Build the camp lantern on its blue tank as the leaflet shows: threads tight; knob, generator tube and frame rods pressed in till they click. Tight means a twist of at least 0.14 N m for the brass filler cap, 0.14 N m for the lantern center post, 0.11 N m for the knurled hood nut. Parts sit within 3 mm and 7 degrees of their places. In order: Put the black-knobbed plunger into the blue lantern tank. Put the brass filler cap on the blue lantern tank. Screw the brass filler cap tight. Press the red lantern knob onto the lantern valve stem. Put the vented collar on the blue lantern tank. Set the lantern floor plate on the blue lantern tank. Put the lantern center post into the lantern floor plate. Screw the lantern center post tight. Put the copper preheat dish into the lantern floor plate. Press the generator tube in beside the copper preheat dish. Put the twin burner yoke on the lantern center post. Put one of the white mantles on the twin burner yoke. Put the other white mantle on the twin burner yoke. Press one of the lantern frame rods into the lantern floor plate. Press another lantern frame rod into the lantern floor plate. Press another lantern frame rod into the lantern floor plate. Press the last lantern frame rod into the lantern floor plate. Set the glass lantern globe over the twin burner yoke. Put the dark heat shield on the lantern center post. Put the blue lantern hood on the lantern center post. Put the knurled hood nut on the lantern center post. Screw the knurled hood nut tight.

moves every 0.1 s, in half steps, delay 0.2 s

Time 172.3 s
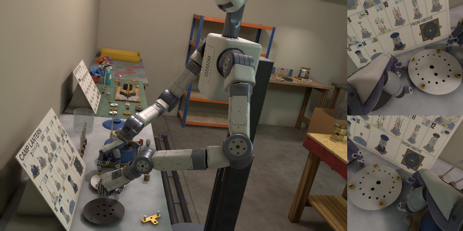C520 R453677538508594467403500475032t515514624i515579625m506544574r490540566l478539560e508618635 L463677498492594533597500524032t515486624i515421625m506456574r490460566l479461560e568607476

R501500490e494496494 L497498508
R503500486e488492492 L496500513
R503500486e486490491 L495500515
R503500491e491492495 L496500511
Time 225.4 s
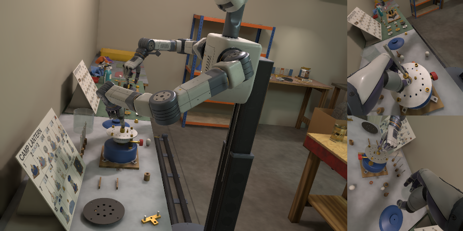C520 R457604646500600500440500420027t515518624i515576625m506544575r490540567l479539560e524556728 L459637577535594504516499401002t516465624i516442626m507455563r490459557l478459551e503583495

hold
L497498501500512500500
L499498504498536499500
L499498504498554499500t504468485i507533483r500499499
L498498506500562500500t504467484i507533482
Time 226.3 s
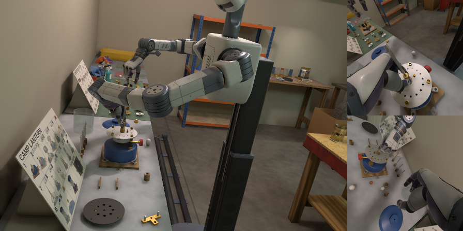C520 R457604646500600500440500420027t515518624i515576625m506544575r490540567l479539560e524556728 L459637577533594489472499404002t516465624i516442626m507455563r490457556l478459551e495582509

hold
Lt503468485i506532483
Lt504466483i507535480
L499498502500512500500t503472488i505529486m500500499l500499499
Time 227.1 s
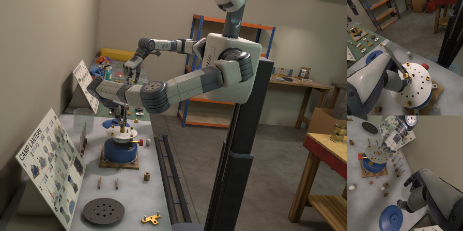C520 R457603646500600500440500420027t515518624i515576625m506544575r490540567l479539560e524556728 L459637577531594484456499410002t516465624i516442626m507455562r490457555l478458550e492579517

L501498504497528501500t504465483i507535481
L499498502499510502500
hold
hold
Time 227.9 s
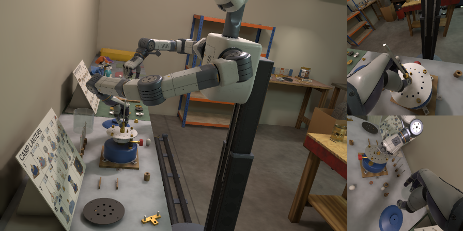C520 R457603646500600500440500420027t515518624i515576625m506544575r490540567l479539560e524556728 L459637577522594474426499433002t516465624i516442626m507455562r490457555l478458550e489577528

L501498503500528500500t503470486i506531484
Lt504466484i506533482
Lt504464482i507534480
hold
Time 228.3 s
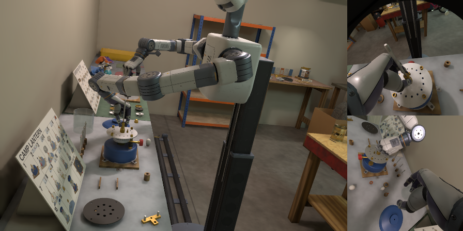C520 R457604646500600500440500420027t515518624i515576625m506544575r490540567l479539560e524556728 L460637577516594469412499452003t516466624i516442626m507455562r490457555l478458550e488576533

Lt502473488i505527487
L499498502500498500500t501490497i502510497
L499498502500490500500t500501500i500499500e497494491
L497498501500470500500t500503500i499497500
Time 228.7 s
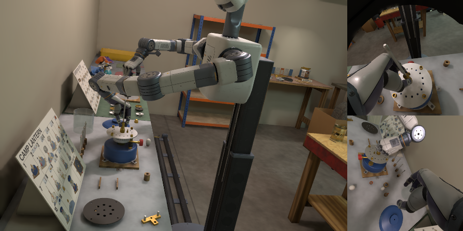C520 R457603646500600500440500420027t515518624i515576625m506544575r490540567l479539560e524556728 L460637577516594469412499452003t516466624i516442626m507455562r490457555l478458550e488576533

L496498499499446502500t500504500i499495500
L496500494500418500500t500506499i499492499m500501505r500501504l500500503
L496502492500400500500t499505500i499494500m500503506l500501504e532524391
L497502491500390500500t499502500m500500506r500502507l501503506
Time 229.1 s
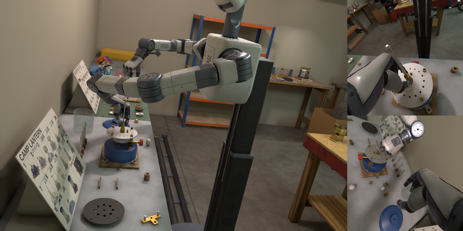C520 R457604647500600500440500420027t515518624i515576625m506544575r490540567l479539560e524556728 L459637577525594476435498424010t516471624i515436626m507455563r490458556l478458551e490578523

L499500491502388501500i499500500m500500503r500501503l501502503
L501500490502386501500i500501500m500500502r500500502l501502504e569520376
L503500492502390501500m499500502r500500502e569508388
L504500495502408501500m499500502
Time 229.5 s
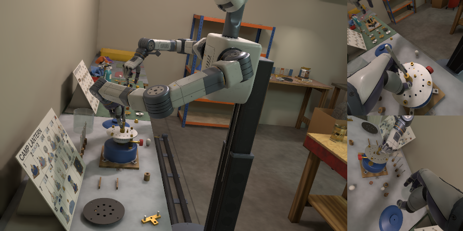C520 R457604646500600500440500420027t515518624i515576625m506544575r490540567l479539560e524556728 L459637576535594501508498400014t515473624i515433626m507456569r490459562l478460556e501582498

L503502497502428501500m500500502r500500502l500500502
L503500499502458501500m500500502r500500502
Lm500500502r500500502
Lm500500502
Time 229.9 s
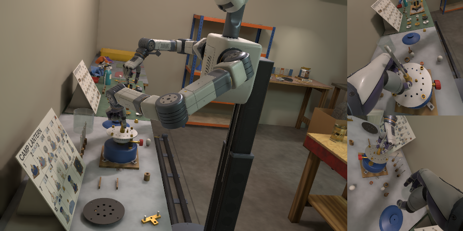C520 R457603646500600500440500420027t515518624i515576625m506544575r490540567l479539560e524556728 L459637576529594518557499418013t515473624i515433626m506457571r490459564l478461559e510582485

Lm500500502
Lm500500502
hold
hold
L498500499
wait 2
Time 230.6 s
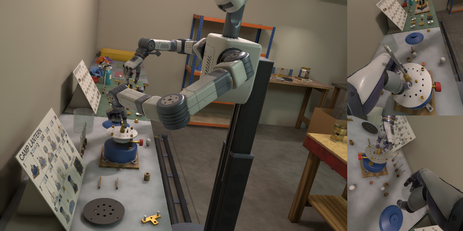C520 R457603646500600500440500420027t515518624i515576625m506544575r490540567l479539560e524556728 L459637576529594519557499418013t515473624i515433626m506457574r490459565l478461560e511582485

hold
Lt500495500i501506500
hold
Lt500495500i501507500
Lt500496500i500507500
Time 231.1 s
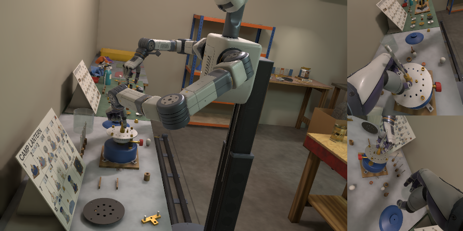C520 R457604646500600500440500420027t515518624i515576625m506544575r490540567l479539560e524556728 L459637576529594519557499418010t515471624i515436626m506457574r490459565l478461560e510582485

Lt500496500i500506500
Lt500493498i501508497
Lt502479492i504521490m500500497r500500498l501500498
Lt504468484i507532482r500500497
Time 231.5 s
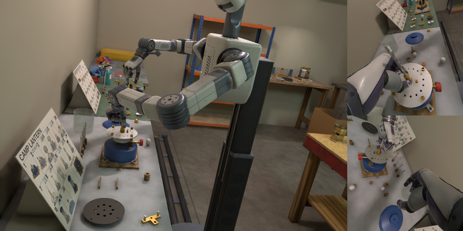C520 R457604646500600500440500420027t515518624i515576625m506544575r490540567l479539560e524556728 L459637576529594519557499418005t515468625i515441627m506457574r490459565l478461560e510582485

L500500500500510500500t504466483i507534481m500500497l501499497
L499500502500530500500t504466483i507534481m500500497r500500497
L497500501500552500500t503469486i506532483m500500497r500500497l501500498
L497500503500570500500t502475490i505527488m500500497l500500498
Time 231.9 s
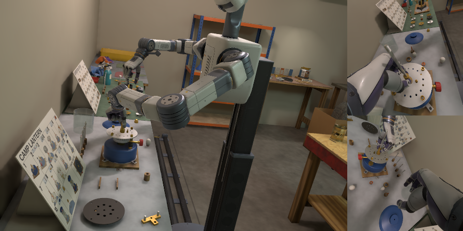C520 R457604646500600500440500420027t515518624i515576625m506544575r490540567l479539560e524556728 L459637576530594518553499415002t516466624i516442625m506457571r490459563l479460557e509583487

L496500505500574500500t502478492i504524490m500500497r500500497l500500498
L499500504500566500500t502474489i505527487m500500497l500500498
L501500503498544499500t500477491i505524489m500500497r500499497l500499498
L502498501498520499500t498476490m500500497l500499498
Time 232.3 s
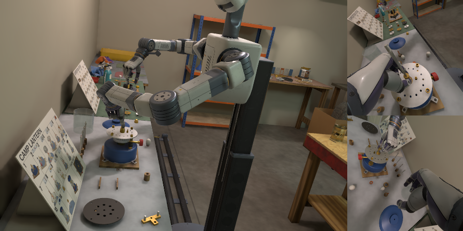C520 R457604646500600500440500420027t515518624i515576625m506544575r490540567l479539560e524556728 L459637577535594502509499400002t518467624i516442625m507456567r490459559l479460554e501583499

Lm500500497r500499498l500499498
Lt498472488i505527487m500499498r500499498
Lt498469486i506530484l500499499
L503500499500510500500t499466483i507534481m500499499r499499499e491490508
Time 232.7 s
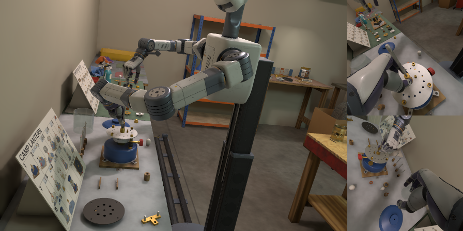C520 R457604646500600500440500420027t515518624i515576625m506544575r490540567l479539560e524556728 L459637577535594497495499400002t518467624i516442625m507456564r490458557l478459552e499582502

L502500501500526500500
L502500501498544499500
L503498503498558499500r500499500
L503498503498562499500
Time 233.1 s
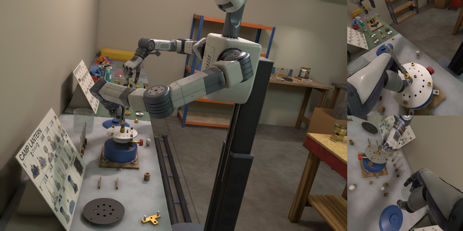C520 R457604646500600500440500420027t515518624i515576625m506544575r490540567l479539560e524556728 L459637577534594493483499401002t518466624i516442625m507455563r490458556l478458551e496581507

L504498501500554500500
L503498499500538500500t496466483
hold
hold
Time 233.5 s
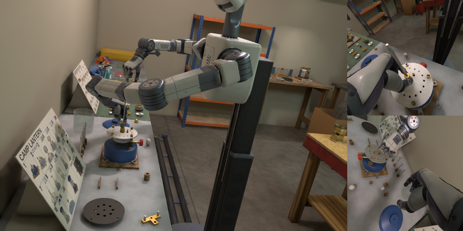C520 R457604647500600500440500420027t515518624i515576625m506544575r490540567l479539560e524556728 L459637577529594481447499415002t521466624i516443625m507455563r490457556l478458551e491579519

hold
Lt496482493i504518492
Lt500501500i500501500
L503498497497502501500t500502500i499498500
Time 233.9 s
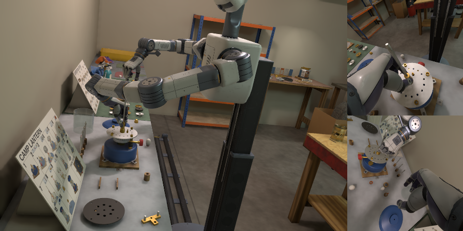C520 R457604646500600500440500420027t515518624i515576625m506544575r490540567l479539560e524556728 L459637577528594480443500418002t521466624i516442625m507455563r490457556l478458551e491579520

Lt501504500i498496500
L498500499t499507500i498493499m500500502r500501502l500501501
Lt497506500i499493499m500503504r500500504l500500503
Lt496503500i499495500m500500505r500503505l500501504
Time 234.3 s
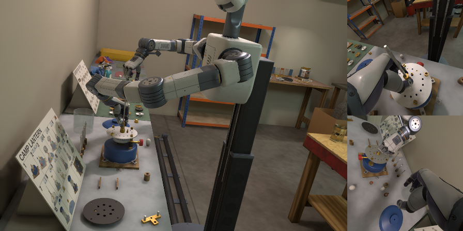C520 R457603646500600500440500420027t515518624i515576625m506544575r490540567l479539560e524556728 L459637577527594479443498418009t521470624i516438625m507455563r490457556l478458551e491578520

Lt496500500i500499500m500502506r500502507l501503504
Lm499498505l501502505
Li500501500m499500506r500500504
Lt499500500r500500502
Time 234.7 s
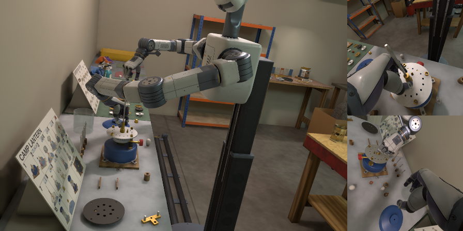C520 R457604646500600500440500420027t515518624i515576625m506544575r490540567l479539560e524556728 L459637577527594479443498418013t516473624i515433625m507457570r490460564l478461557e491578520

Lm500500502l500500501
Lm500500501r500500501
Rt500499501i500501501 Lm500500501
Rt500493501i499509501
Rt500483502i500519501
Rt500475499i500524498
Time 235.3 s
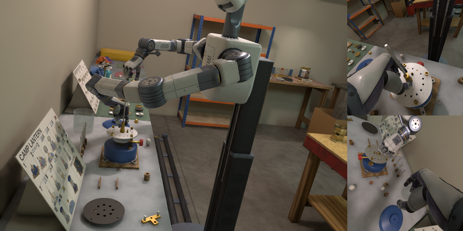C520 R457604646500600500440500420029t515517625i515577626m506544575r490540567l479539560e524556728 L459637577527594479443498418013t515473624i515433625m506457574r490460566l478461559e491578520

Rt500477497i500520497
Ri500511497
hold
hold
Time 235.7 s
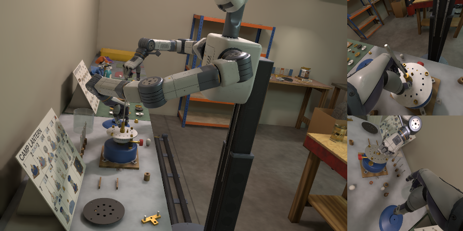C520 R457604646500600500440500420068t515491624i515604624m506544575r490540567l479539560e524556728 L459637577528594479443498418013t515473624i515433625m506457574r490460566l478461559e491578520

hold
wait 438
R504524489499506497500t500507502i500494502 L494476504t500504500i500496500
R506552477497512497500t500516501i500481497 L489448509500498500500t500510500i500491500
R509582461494520494500t500517499 L489414509501492503500i500491500e489458482
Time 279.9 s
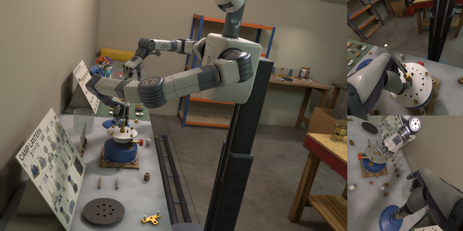C520 R457604646500600500440500420072t515488623i515606623m506544575r490540567l479539560e524557728 L459637577528594479443498418013t515473624i515433625m506457574r490460566l478461559e490578520

R512600451492526491500t500512496i500487492 L492392504503486503500e491450463
R515614444491528490500t500510490i501488485 L496376501504482506500e494446454
R515620442490528492500t501511485i502489488 L501372496504480506500e499450453
R515618444490530492500t501511487i502490492 L503370492504478506500e503448453
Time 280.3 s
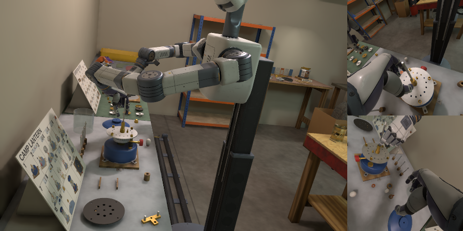C520 R459622638506600495429500430043t515506621i515585619m506544575r490540567l479539560e520567724 L457618578527595482448498414027t515482624i515424625m506457574r490460566l478461559e489568514

R517620442490530492500t501511492i501493498 L504370482504476506500e506446449
R517620444489530494500t500506498i500499499 L512384458504474508500e522456429
R517622442489530494500t500504498i501493498m500500498r500500498l500500499 L520402429504472508500e536464411
R517616444489528496500t500500499i500499500m500500499r500500499 L527434399504474508500e557474393
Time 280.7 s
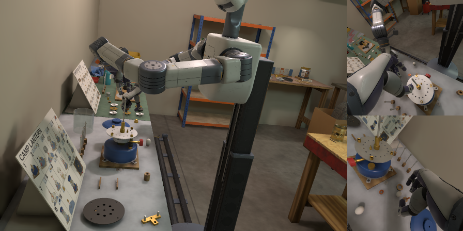C520 R462646625510598486416500446023t516520607i517571608m506544575r490540567l479539560e518586716 L457591576524596489463499407028t515483624i515424625m506457574r490460566l478461559e491558502

R515606450491524497500t501502499 L531464382504476508500
R511586468494518498500m500500501r500500501 L534486374502476507500
R505562485t500504499i501494498m500500499r500500499l500501499 L534496372501478504500
R499530497t500501500i499500500m500500501r500500501l501500500 L533500376501480504500
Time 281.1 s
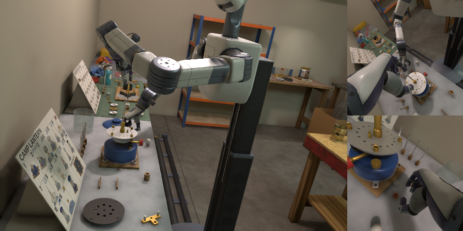C520 R466670614510597476407501463019t517522606i517570608m506544574r490540565l478539559e523603705 L463579555519598495481499402028t515483624i515424625m506457574r490460566l478461559e505555479

R499512502i500501500 L533500376500480506500e599498424
Rm500500501r500500501 L534500374500480506500e606490430
L534500374500480506500e604488442
L534510374500478506500e607494451
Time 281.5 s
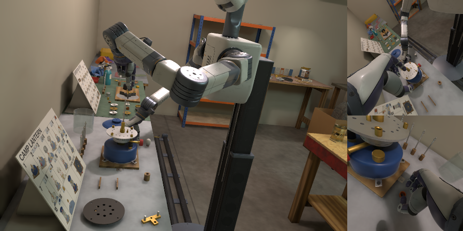C520 R466676613509597476406500465017t517524606i517569607m506544574r490540566l479539559e525605703 L470579529515599499497499400028t515483624i515424625m506457574r490460566l478461559e526555463

L532522380499478508500e604492461
L530550392499474508500e603494469
L525578413497474508500e596494477
L517606442497474509500e580500487
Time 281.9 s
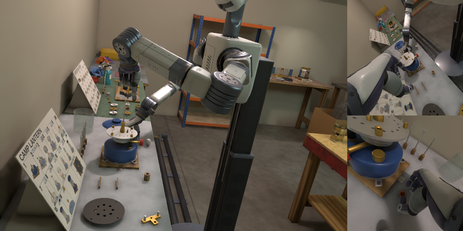C520 R466676613509597476406500465018t517524606i517570607m506544574r490540566l479539559e525606703 L477582503509600501512500401028t515483624i515424625m506457574r490460566l478461559e549553454

L508618471497476509500e557508494
R498500499 L503624491497478508500e537508498
L501614498497482508500
L500590500498486506500
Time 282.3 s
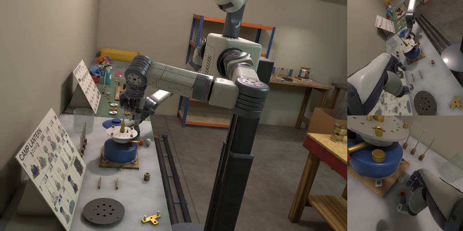C520 R466675613509597476406500465018t517524606i517570607m506544574r490540566l479539559e525605703 L480604493504600501530500405028t515483624i515424625m506457574r490460566l478461559e561554452

L501562503499490504500
L499530502
hold
L500500500
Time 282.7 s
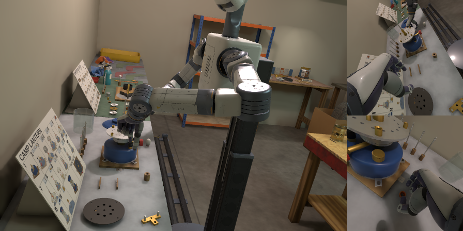C520 R466676613509597476406500465018t517524606i517570607m506544574r490540566l479539559e525605703 L480621493501600500539500408028t515483624i515424625m506457574r490460566l478461559e563556452

hold
R500502500
R500516500
R500530500
R500536500
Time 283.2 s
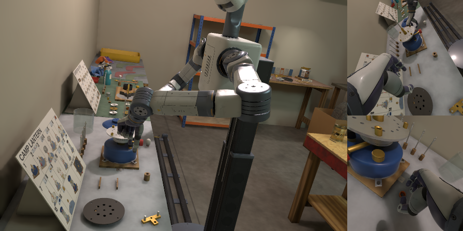C520 R466676613509597476406500465018t517524606i517570607m506544574r490540566l479539559e525606702 L480621493500600500539500408028t515483624i515424625m506457574r490460566l478461559e563556452

R500530500
R500518500
hold
hold
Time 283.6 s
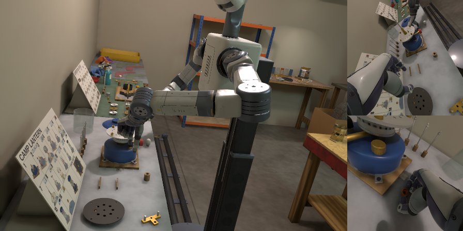C520 R466683613509597476406500465018t517524606i517570607m506544574r490540566l479539559e526608700 L480621493500600500539500408028t515483624i515424625m506457574r490460566l478461559e563556452

hold
Rt500505500i500495500
hold
hold
Rt501502500i501495500
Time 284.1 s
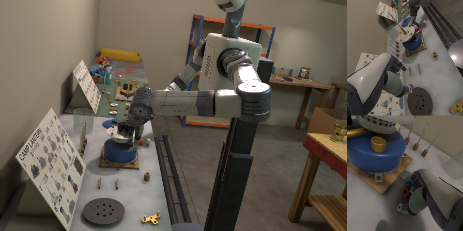C520 R466683613509597476406500465013t517527606i517566607m506544574r490540566l479539559e526608700 L480621493500600500539500408028t515483624i515424625m506457574r490460566l478461559e563556452

hold
Rt500502500i500495500
Rt499500500i499500500
Rt500501499i500498499m500500499r500500499
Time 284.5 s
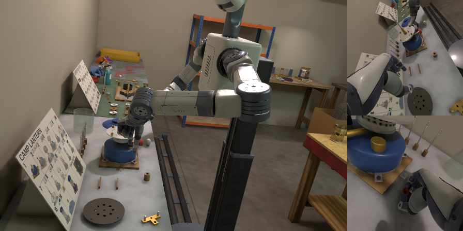C520 R466683613509597476406500465009t518529606i518562608m506543574r490540566l479539559e526608700 L480621493500600500539500408028t515483624i515424625m506457574r490460566l478461559e563556452

Rt500502498i500497498m500500497r500500497l500500498
Ri501497498l500500497
R500486500500502500500t501503499i501496499m500500497r500500497
R501462498m500500497r500500497l501500497
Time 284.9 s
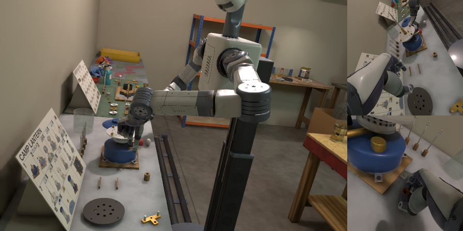C520 R466683613509597476406500465008t517530605i518562607m506544572r490540564l479539558e526608700 L480621493500600500539500408028t515483624i515424625m506457574r490460566l478461559e563556452

R501430492500514500500m500500497r500500497
R499404483500530500500m500500497r500500497l501501498
R503388472500546500500t499502499i500495498m500500497r500500497l500501498
R503380467500556500500e505540453
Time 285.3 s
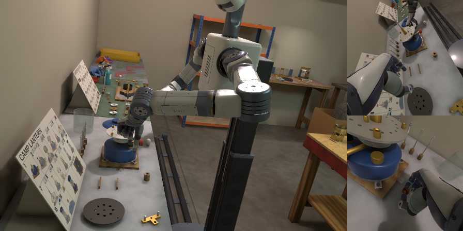C520 R466670612506597475403500475007t518531606i518562608m506544568r490540561l479539555e527608701 L479621493500600500539500408028t515483624i515424625m506457574r490460566l478461559e563556452

R501384460500560500500m500500497r500501498e489552425
R497390453500562500500m500501498l500501499e477558393
R500412437500562500500e472560358
R501438416500564500500r499501499e469554329
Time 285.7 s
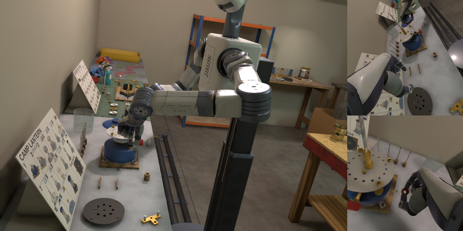C520 R465646604496596474401500516007t518531606i518562608m506544565r491541558l479540553e527618687 L480621493500600500539500408028t515483624i515424625m506457574r490460566l478461559e563556452

R500468399503562499500e471538317
R500488386503558499500e480520314
R501510403502544501500e495504359
R503528440500526500500e505502422
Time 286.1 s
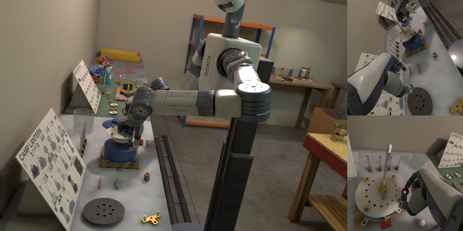C520 R465638585485596478418500557007t518531606i518562608m506545565r490541558l479541552e521626652 L480621493500600500539500408028t515483624i515424625m506457574r490460566l478461559e563556452

R501532477500512500500
hold
hold
R500500500
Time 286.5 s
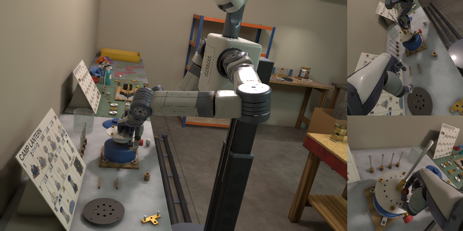C520 R465642577483597480426500567008t518531606i518562608m506545565r490541558l479541552e522626641 L480621493500600500539500408028t515483624i515424625m506457574r490460566l478461559e563556452

hold
hold
R502506501502500501500
R502512501503500503500
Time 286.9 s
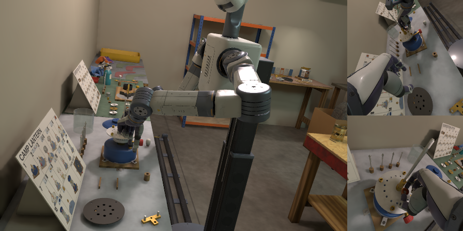C520 R465643577483596480425500567008t518531606i518562608m506545565r490541558l479541552e522626642 L480621493500600500539500408028t515483624i515424625m506457574r490460566l478461559e563556452

R502518501
R500522500
R500522500
R500518500
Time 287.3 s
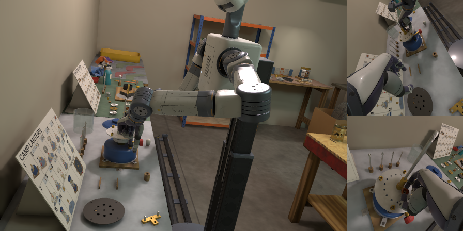C520 R465646577481597482425498567008t518531606i518562608m506545565r490541558l479541552e524627642 L480621493500600500539500408028t515483624i515424625m506457574r490460566l478461559e563556452

R500510500
hold
hold
R500502500t500501500i501497499
